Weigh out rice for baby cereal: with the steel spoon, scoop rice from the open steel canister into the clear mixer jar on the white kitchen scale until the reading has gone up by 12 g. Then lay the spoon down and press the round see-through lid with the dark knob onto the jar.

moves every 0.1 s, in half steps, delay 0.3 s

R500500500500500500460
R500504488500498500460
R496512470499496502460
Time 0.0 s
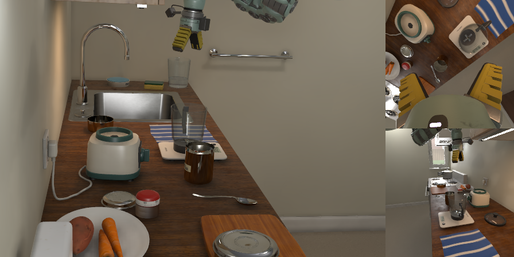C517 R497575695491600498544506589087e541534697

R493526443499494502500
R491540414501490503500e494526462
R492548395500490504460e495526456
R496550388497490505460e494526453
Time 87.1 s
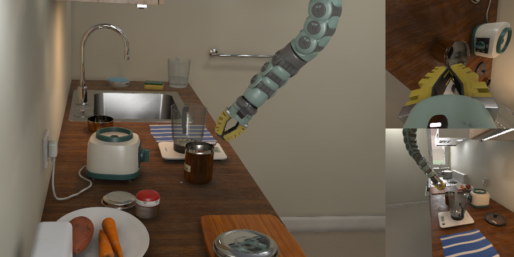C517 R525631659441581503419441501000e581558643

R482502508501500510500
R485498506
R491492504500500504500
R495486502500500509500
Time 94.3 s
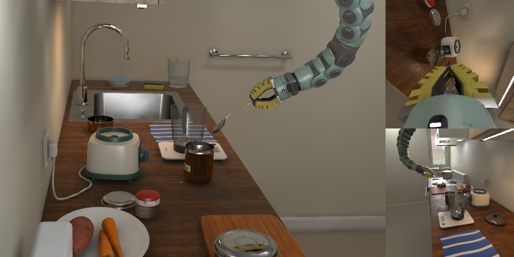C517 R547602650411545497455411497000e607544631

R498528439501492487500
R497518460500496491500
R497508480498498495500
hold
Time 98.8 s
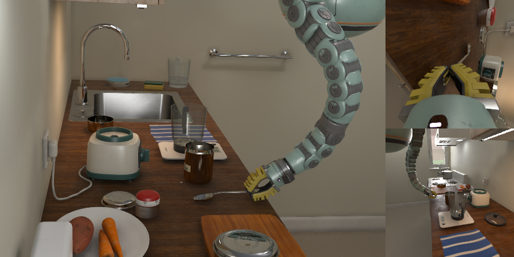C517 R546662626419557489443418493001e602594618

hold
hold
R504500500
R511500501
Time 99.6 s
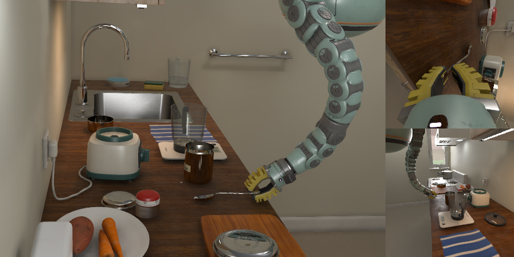C517 R548662626419558489443418493010e602594618

R523498504
R515498502
R509500500
hold
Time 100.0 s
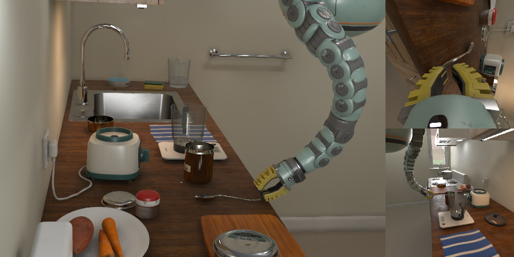C517 R555661627419558489443418492010e606592619

hold
hold
hold
hold
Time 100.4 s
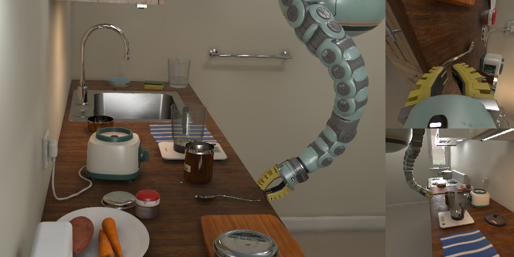C517 R556661628419558489443418492010e607592620

R506480501502500501507
R508458502501498503540
R486440501506488510540
R456432501511476518540
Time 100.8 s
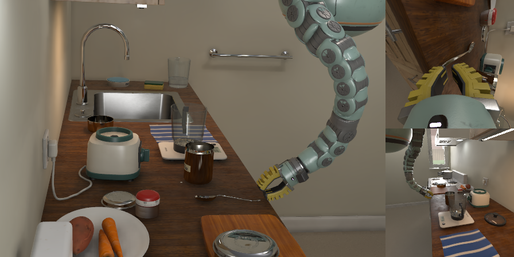C517 R556661628419558489443418492010e607592620

R431426500516468525531
R423426498518464529500
R422428495521462528500
R430430495522462526500e474502522
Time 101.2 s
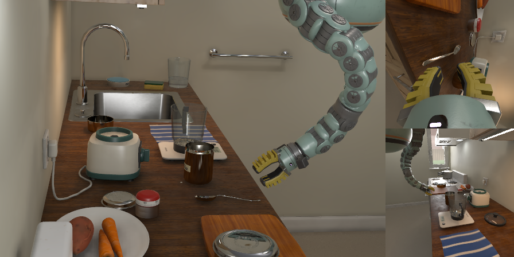C517 R551648628416552482451415481034e612586621

R437434494525462525500
R439440498527462522500
R445446499530464519500
R448454503531466518500
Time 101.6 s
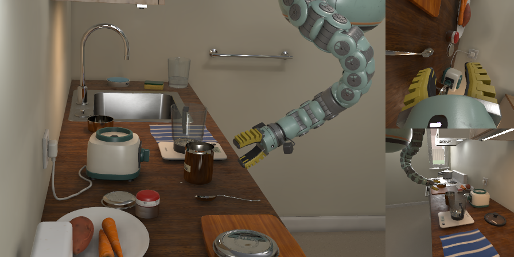C517 R536632626415540466477413457053e609585626

R455466511532470513500
R459478520534476510500
R459490532533480507500e450522516
R455500544535484503500e459526544
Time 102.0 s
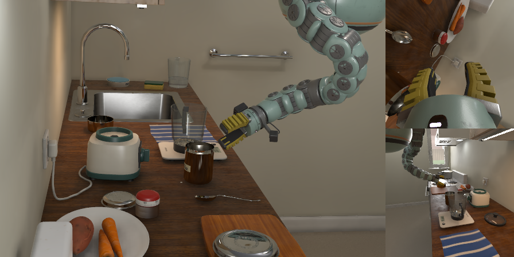C517 R525621626421539453502424435053e601587630

R448504556537488503500
R440508570538494501500
R432512584539500499500
R430514592536506497500
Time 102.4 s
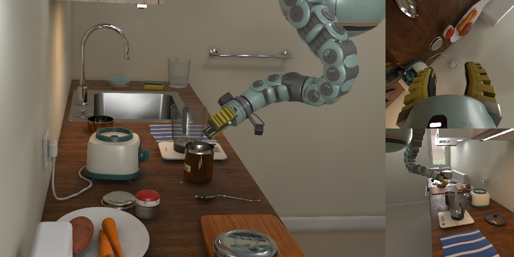C517 R515620634426548453515443419053e591591635

R429512593532510495500
R430508596528514495500
R431506599525516496500
R431502599524518495500
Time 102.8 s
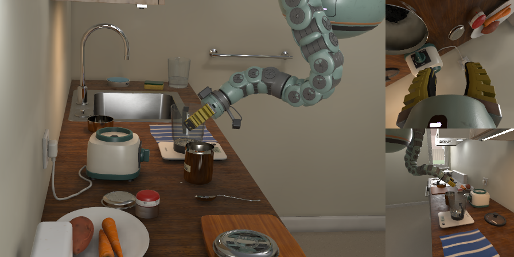C517 R500622652426559468514467407053e579596649

R431498599520522493500
R432494597517524494500
R434490598516524495500
R434488598513526493500
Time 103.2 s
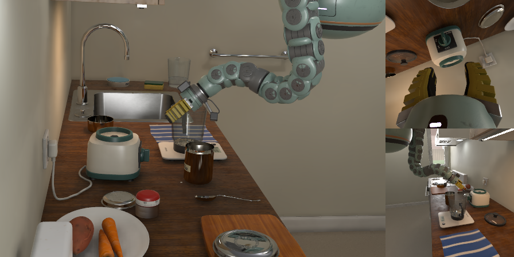C517 R485622672425565488502484401053e564597661

R434482598511528492500
R433476595509530491500
R436474595506532490500
R436468590503534490500
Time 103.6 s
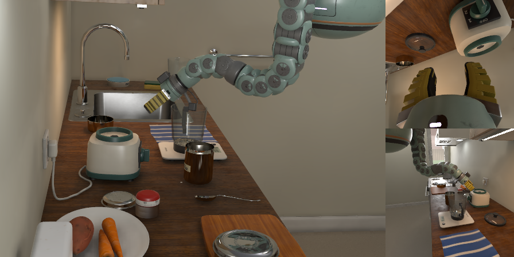C517 R469619692427568508483494402053e547594671

R442464582501534489500
R457472561500526491500
R474482543498518495500
R492496523
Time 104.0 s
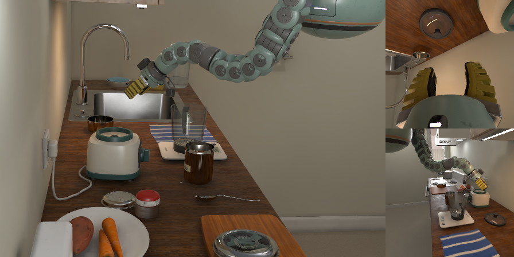C517 R454613711436572526461499408053e527585679

R501500510501504498500
hold
hold
hold
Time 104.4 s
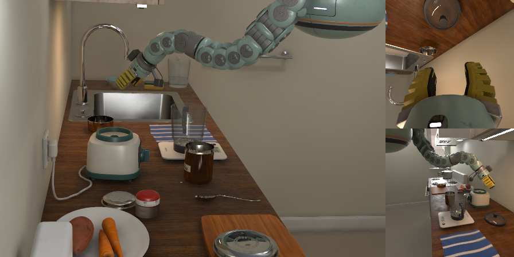C517 R449609718441574532452500412053e516577683

hold
hold
R502502501
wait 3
R500504500
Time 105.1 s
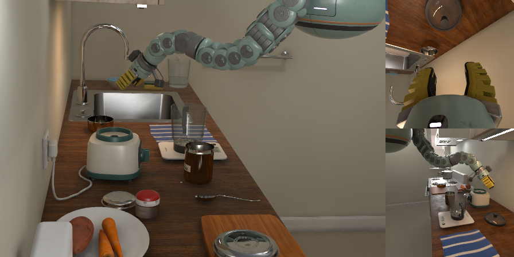C517 R449609719442574533451500413053e517577683

R500514500e498512499
R500528500e498526499
R500540500e498538499
R499548502e500542500
R500548500e500542500
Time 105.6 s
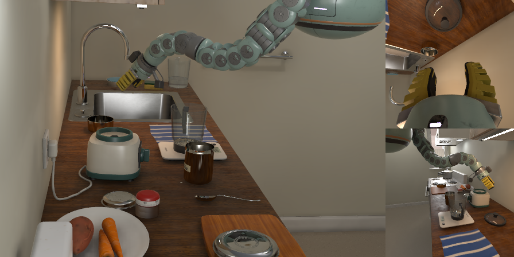C517 R449610719442574533451500413053e517578683

R500540500e500540500
R500536500e500540500
R502538501e500540500
R502540501e500538500
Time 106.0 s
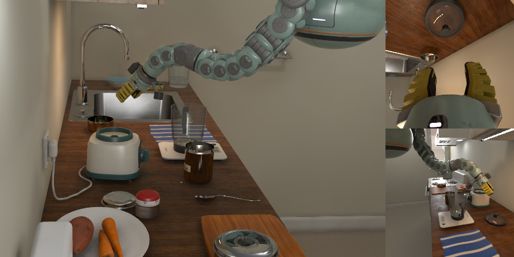C517 R449620719442574533451500413053e517587682

R500536500e499536502
R500536500e499538502
R498538499e500540500
R500542500e500542500
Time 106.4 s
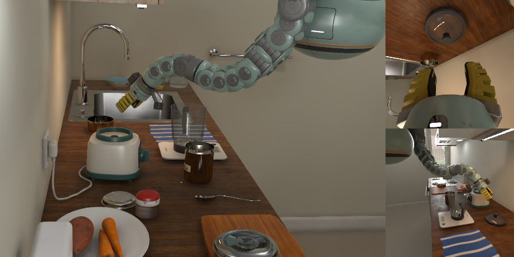C517 R449629719442574533451500413053e517595682

R500542500e500542500
R500538500e500540500
R500528500e499536502
Re499522502
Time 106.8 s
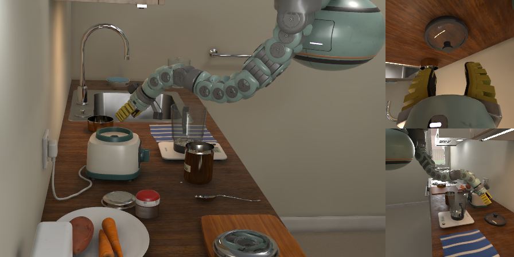C517 R449637719442574533451500413053e517604682

hold
hold
R500504500
hold
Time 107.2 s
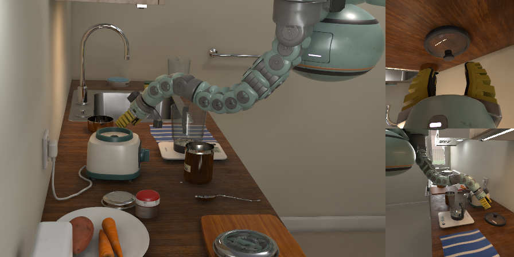C517 R449643719442574533451500413053e517611683

hold
R496500503498500499500
R493498505497500496500
R481494513497500494500
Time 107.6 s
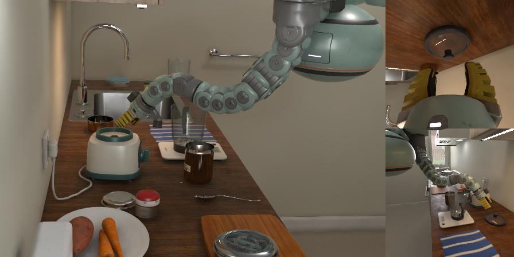C517 R449643719442574533451500413053e517611683

R470490520496500491500
R469492522494500490500
R471492518492500489500
R475494516494500490500
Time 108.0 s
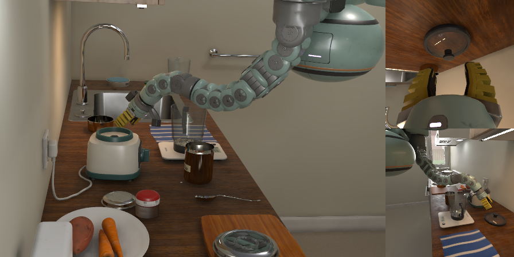C517 R447643720443576532451500413053e514608684

R480492512497500494500
R489496508497500494500e479452518
Re490474513
hold
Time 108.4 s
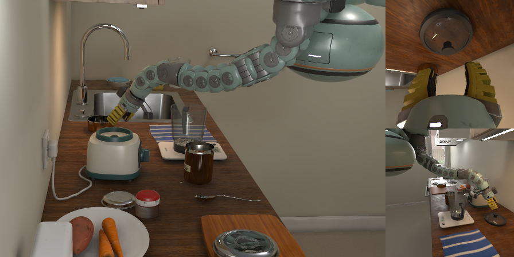C517 R441641725449581528451500413053e503595689

hold
R500500500
hold
hold
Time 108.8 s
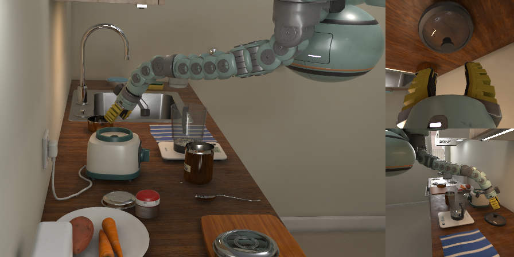C517 R439640726452583527451500413053e500589691

R498500499
hold
hold
R498500499
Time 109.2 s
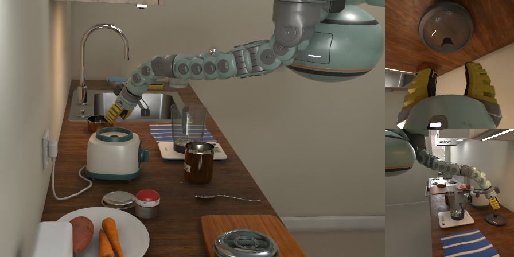C517 R439640726452583527451500413053e500589691

hold
hold
R500502500
R500516500e503522499
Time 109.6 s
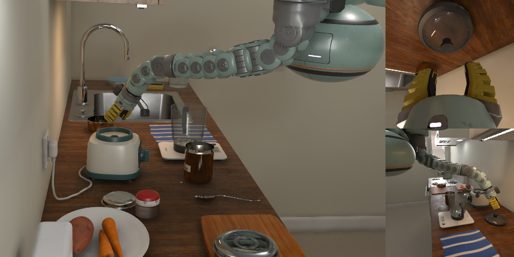C517 R439640725452583527451500413053e499588691

R500534500e503540499
R502548501e502548501
R502552501e499542502
R500552500e496534503
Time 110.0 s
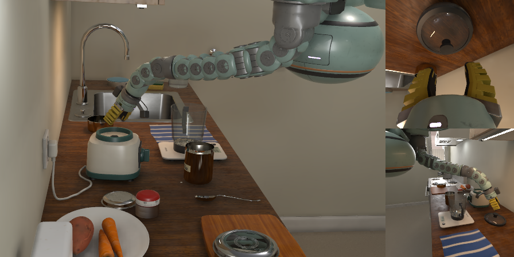C517 R439643725452583527451500413053e499589691

R499546502e497536501
R500536500e504554497
R502520501e508542498
Re504516497
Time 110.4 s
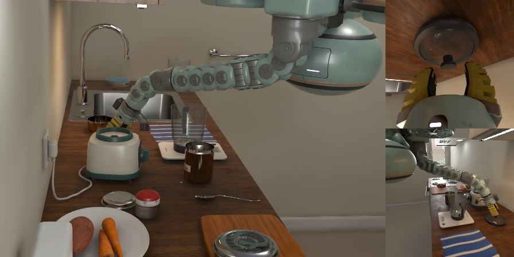C517 R439654725451583527451500413053e499598691

hold
hold
R501502498
R498500499500500500460
